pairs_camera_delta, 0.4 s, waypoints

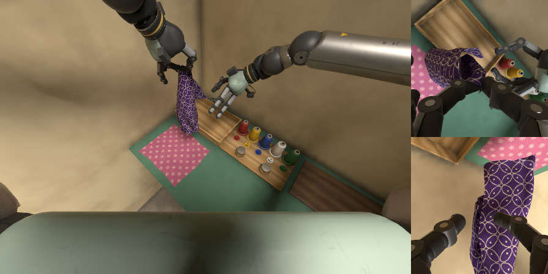R 37 -175 562, -72 22 65, -9 91 -41, 31, tips 0 -25 145, 23 98 133, 0 23 146, -23 102 129. L -63 -217 430, 30 10 95, 95 -14 -29, 0, tips 0 10 144, 23 -78 145, 0 -4 144, -23 -78 145. Base. Head 0 56. Camera 1455, 0 -56 -83

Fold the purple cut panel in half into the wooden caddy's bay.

R: position x=-4 y=-4 z=-6 rotation rx=+0.3 ry=+0.0 rz=+0.0 grip=+1 thumb thumb_x=+0 thumb_y=+0 thumb_z=+0 index index_x=+0 index_y=+2 index_z=-2 middle middle_x=+0 middle_y=+0 middle_z=+0 ring ring_x=+0 ring_y=+1 ring_z=+0 | L: position x=+0 y=+0 z=+0 thumb thumb_x=+0 thumb_y=-13 thumb_z=-6 index index_x=+0 index_y=-1 index_z=+0 middle middle_x=+0 middle_y=+17 middle_z=-9 ring ring_x=+0 ring_y=+0 ring_z=+0 | base forward=+0 left=+0 turn_left=+0.0
